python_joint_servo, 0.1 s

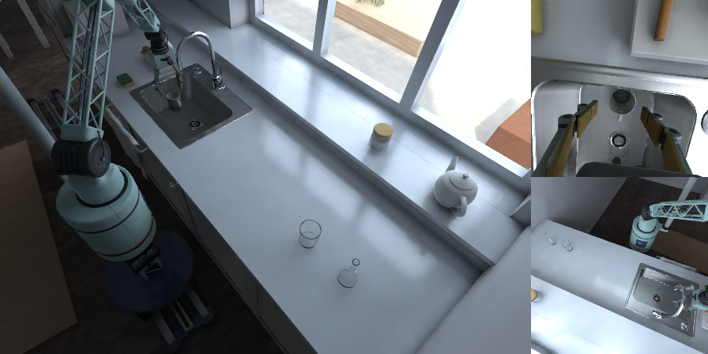R joints -36 49 98 -1 35 -44, 685 474 879, -2 -2 -100, 99 -16 -1, 107. Torso joints 161. Base. Camera -88 -986 2045, 45 42 -79, 68 -74 0
arm.servo_j([-0.628, 0.852, 1.703, -0.009, 0.610, -0.776])
arm.gripper.move(0.107)
torso.move(0.161)
base.move(0.000, 0.000, 0.000)

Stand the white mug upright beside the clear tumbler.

arm.servo_j([-0.627, 0.872, 1.701, -0.004, 0.567, -0.803])
